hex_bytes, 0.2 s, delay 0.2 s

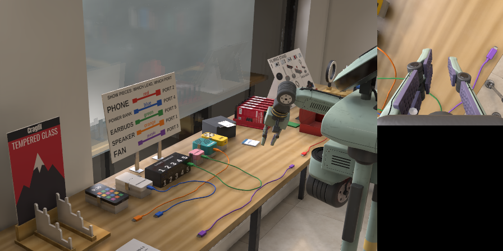R 328 710 1750, -14 91 40, 97 21 -15, 25. Base. Camera 830, 1 35 94, 100 -1 0

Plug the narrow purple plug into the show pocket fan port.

82891B847729704946CBA800800800
